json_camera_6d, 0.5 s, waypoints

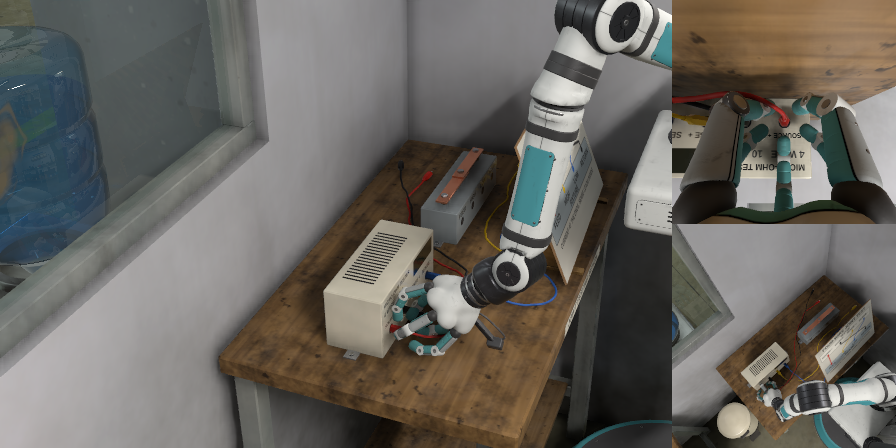R 131 181 1672, -63 45 63, -77 -32 -55, 42, tips 0 -29 146, 28 -9 146, 17 23 146, -17 23 146, -28 -9 146. Base. Camera 1069, -5 -86 -51
{"arm": {"position": [0.131, 0.181, 1.672], "rotation": [0.050, 0.834, -0.550, -0.774, -0.316, -0.549], "gripper": 0.042, "thumb": [0.000, -0.029, 0.146], "index": [0.028, -0.009, 0.146], "middle": [0.017, 0.023, 0.146], "ring": [-0.017, 0.023, 0.146], "little": [-0.028, -0.009, 0.146]}, "base": [0.000, 0.000, 0.000]}

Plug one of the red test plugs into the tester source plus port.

{"arm": {"position": [0.133, 0.167, 1.662], "rotation": [0.054, 0.826, -0.561, -0.773, -0.320, -0.547], "gripper": 0.045, "thumb": [0.000, -0.033, 0.147], "index": [0.029, -0.009, 0.147], "middle": [0.017, 0.024, 0.147], "ring": [-0.017, 0.023, 0.147], "little": [-0.028, -0.009, 0.147]}, "base": [0.000, 0.000, 0.000]}
